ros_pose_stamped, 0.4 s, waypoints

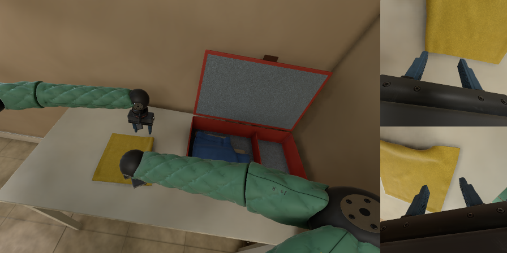R 606 -86 100, 20 18 -96, -73 -63 -27, 60. L 829 4 93, 0 0 -100, -21 98 0, 60. Base. Camera 357 -303 799, 64 10 -76, 30 -95 12
right_pose: {position: {x: 0.6062, y: -0.0861, z: 0.1005}, orientation: {x: -0.902, y: 0.410, z: -0.056, w: 0.124}}
right_gripper: {position: 0.0595}
left_pose: {position: {x: 0.8292, y: 0.0036, z: 0.0934}, orientation: {x: 0.108, y: -0.994, z: 0.002, w: 0.000}}
left_gripper: {position: 0.0595}
base: {forward: 0.0000, left: 0.0000, turn_left: 0.000}

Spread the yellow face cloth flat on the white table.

right_pose: {position: {x: 0.6040, y: -0.0553, z: 0.1008}, orientation: {x: -0.979, y: 0.192, z: -0.034, w: 0.065}}
left_pose: {position: {x: 0.8213, y: 0.0249, z: 0.0936}, orientation: {x: 0.113, y: -0.994, z: 0.001, w: 0.001}}
base: {forward: 0.0000, left: 0.0001, turn_left: 0.001}
